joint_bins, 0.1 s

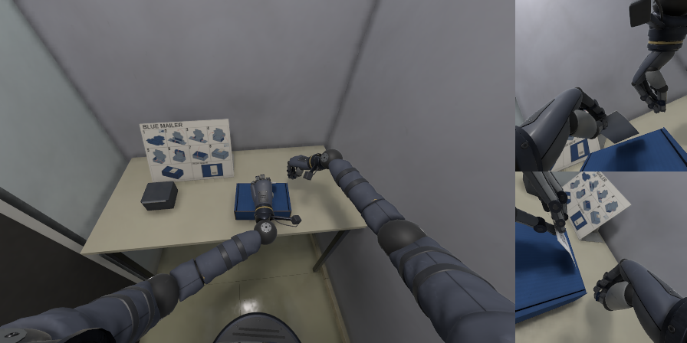R joints 49 18 -42 53 68 -50 -41, 692 -120 128, 9 10 -99, 66 74 14, 0, tips 15 41 124, 21 51 125, 4 50 125, -12 51 122, -28 53 109. L joints 22 6 -58 80 -71 -59 100, 607 -7 173, 81 -1 -59, -58 -15 -80, 0, tips 15 -42 124, 20 -52 125, 4 -54 126, -12 -54 121, -28 -50 109. Torso joints 815. Base. Camera 130 4 747, 69 4 -73, 5 -100 0

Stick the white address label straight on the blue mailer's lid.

128 128 128 128 128 128 128 0 128 128 128 128 128 128 128 128 128 128 128 128 128 128 128 128 126 128 126 127 126 126 0 128 128 128 128 128 128 128 128 128 128 128 128 128 128 128 128 128 128 128
